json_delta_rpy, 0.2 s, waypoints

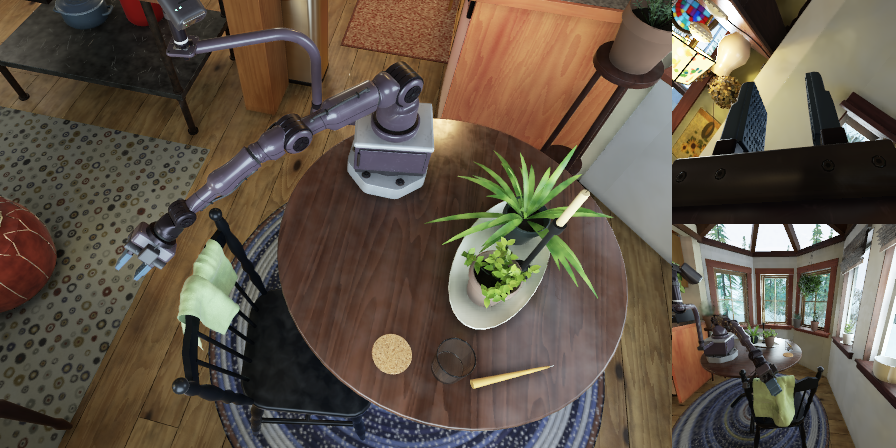R 448 -593 869, 51 -68 -53, 18 69 -70, 36. Camera 859 -102 1804, -52 -3 -86, -8 100 1

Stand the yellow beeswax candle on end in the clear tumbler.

{"arm": {"position": {"x": 0.0, "y": -0.1, "z": 0.1}, "rotation": {"roll": -0.1, "pitch": 0.0, "yaw": 0.0}}}
